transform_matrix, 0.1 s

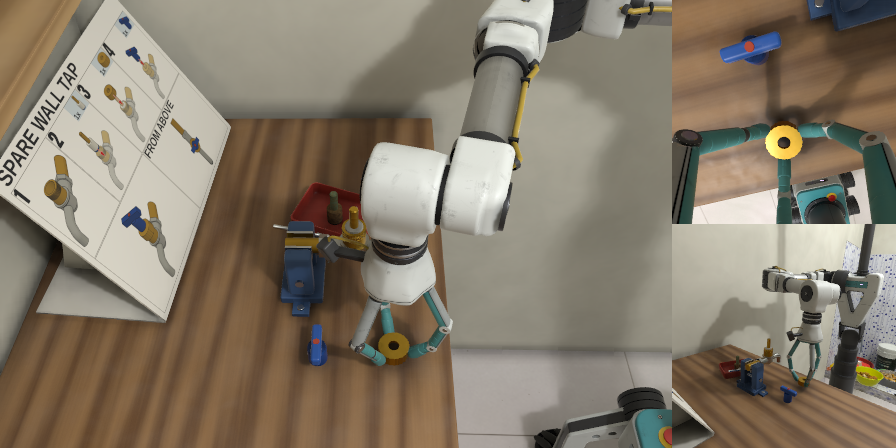R 612 44 25, 0 0 -100, -70 -71 0, 34, tips 0 -24 199, 20 12 199, -20 12 199. Base. Camera 634 507 777, 6 -67 -74, -100 -5 -4
matrix: 0.714 -0.700 0.002 0.612 -0.700 -0.714 0.001 0.044 0.000 -0.002 -1.000 0.025; gripper: 0.034; thumb: 0.000 -0.024 0.199; index: 0.020 0.012 0.199; middle: -0.020 0.012 0.199
base: 0.000 0.000 0.000

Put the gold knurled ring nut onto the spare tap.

matrix: 0.702 -0.712 0.001 0.613 -0.712 -0.702 0.002 0.041 -0.001 -0.002 -1.000 0.070; gripper: 0.020; thumb: 0.000 -0.013 0.196; index: 0.006 0.003 0.195; middle: -0.005 0.003 0.194
